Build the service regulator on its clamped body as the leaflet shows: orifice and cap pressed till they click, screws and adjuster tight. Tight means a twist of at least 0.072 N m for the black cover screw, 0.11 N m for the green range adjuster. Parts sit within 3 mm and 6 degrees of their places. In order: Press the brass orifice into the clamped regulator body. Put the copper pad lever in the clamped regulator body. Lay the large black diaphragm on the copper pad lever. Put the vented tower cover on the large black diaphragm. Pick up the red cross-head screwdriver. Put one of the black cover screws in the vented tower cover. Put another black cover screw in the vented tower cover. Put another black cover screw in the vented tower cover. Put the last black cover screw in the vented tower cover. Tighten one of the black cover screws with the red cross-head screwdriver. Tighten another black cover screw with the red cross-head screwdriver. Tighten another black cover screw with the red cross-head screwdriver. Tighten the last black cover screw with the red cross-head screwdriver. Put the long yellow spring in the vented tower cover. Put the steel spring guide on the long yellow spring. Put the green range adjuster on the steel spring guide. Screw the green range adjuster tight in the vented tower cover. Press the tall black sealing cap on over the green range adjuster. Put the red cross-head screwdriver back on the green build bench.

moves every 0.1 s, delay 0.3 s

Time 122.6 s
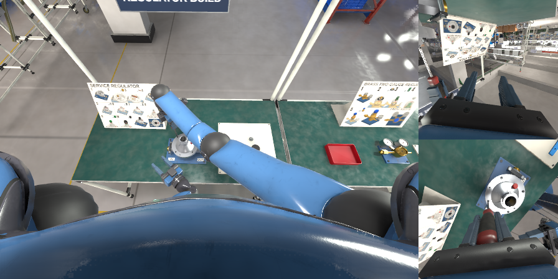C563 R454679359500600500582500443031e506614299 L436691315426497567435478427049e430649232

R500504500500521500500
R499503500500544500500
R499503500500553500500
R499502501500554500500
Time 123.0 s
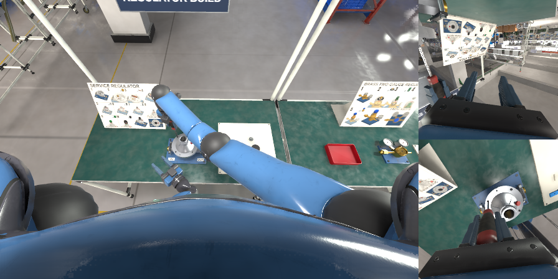C563 R454679360500600500592500462031e506614299 L435691316426497567435478427049e430649232

R499502501500555500500
R500502501500555500500
R500502501501555500500
R500502501501555500500
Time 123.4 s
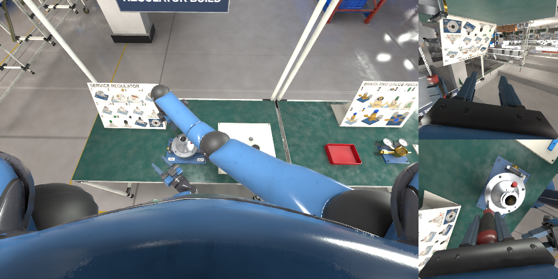C563 R453680360500600500538500407031e505613300 L435691316426497567435478427049e430649232

R500502501500555500500
R500502501500555501500
R501502501500555501500
R501502501500555500500
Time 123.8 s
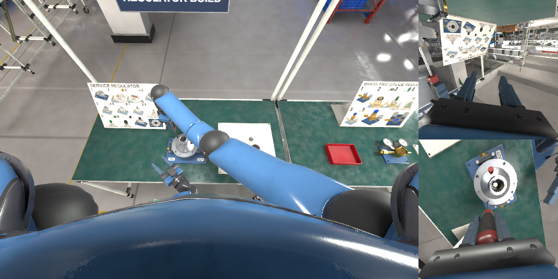C563 R453680360500600500457500410031e505612300 L435691316426497567435478427049e430649232

R501502501500555500500
R501502501501554500500
R501502500501554500500
R501502500500555500500
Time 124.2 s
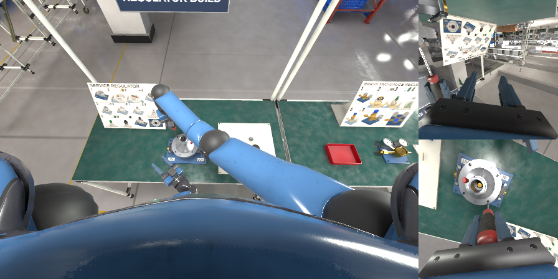C563 R454680360500600500404500472031e505612300 L435691316426497567435478427049e430649232

R501502500500555500500
R501502500500555500500
R501502500500555500500
R501502499501555500500
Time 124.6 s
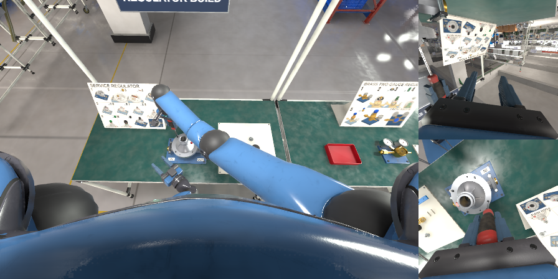C563 R454680360500600500420501560031e505612300 L435691316426497567435478427049e430649232

R501502499501555500500
R501502499500555500500
R501502499500555500500
R501502499500551500500
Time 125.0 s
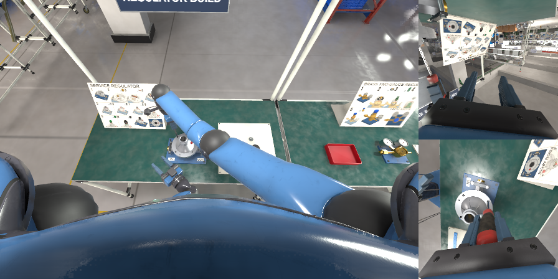C563 R454680360500600500480500598031e506613300 L435691316426497567435478427049e430649232

R501502499500532500500
hold
hold
hold
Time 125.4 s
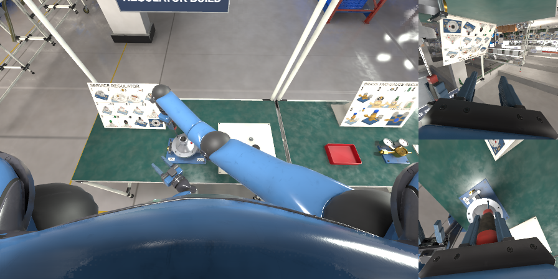C563 R454680360500600500554500584031e506614300 L435691316426497567435478427049e430649232

R500499500
R500496500500497500500
R500495500500477500500
R501497501500456500500
R501499501500448500500
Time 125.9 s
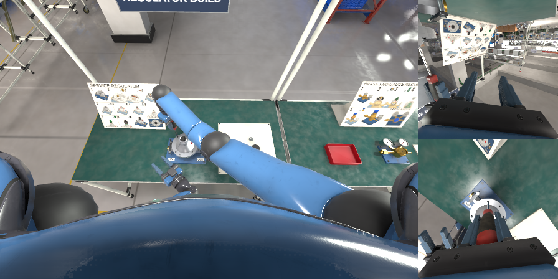C563 R454679360500600500556500583031e506614299 L436691315426497567435478427049e430649232

R500500501500446500500
R499500501500446500500
R499499501500446500500
R499499500500446500500
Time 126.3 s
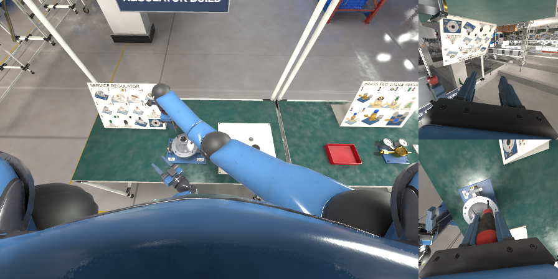C563 R455679360500600500495500600031e506614300 L435691315426497567435478427049e430649232

R499499500500446500500
R499499500500446500500
R499500500500446500500
R499500499500446500500
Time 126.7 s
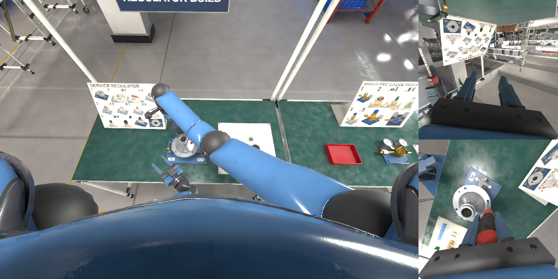C563 R454679360500600500423500564031e506613300 L436691315426497567435478427049e430649232

R499499499500446500500
R500499499500445500500
R500500499500445500500
R500500499500446500500
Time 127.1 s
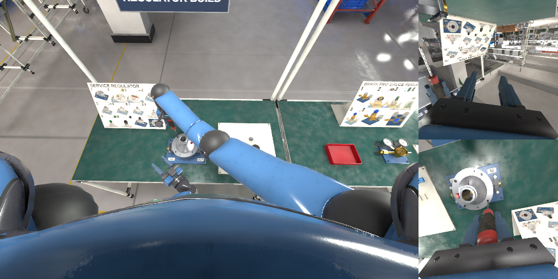C563 R454679360500600500403500476031e506613300 L436691315426497567435478427049e430649232

R499499499500446500500
R500499499500446500500
R500500499500446500500
R500500499500446500500
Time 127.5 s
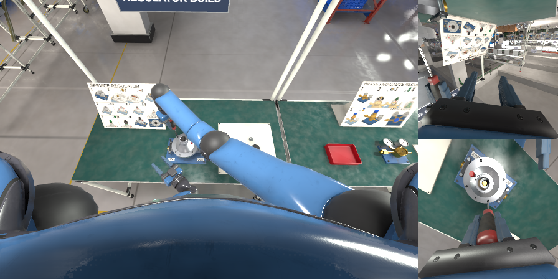C563 R453679360500600500444500417031e506613300 L436691315426497567435478427049e430649232

R500499499501446500500
R501499498501446500500
R501500498500446500500
R501499499500445500500
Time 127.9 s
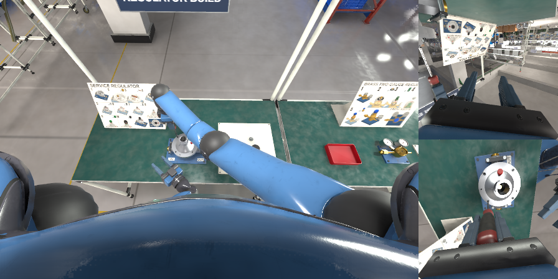C563 R453679360500600500524500403031e506613299 L436691315426497567435478427049e430649232

R501499500500449500500
R501503500500469500500
R500505500500494500500
R500504500500522500500
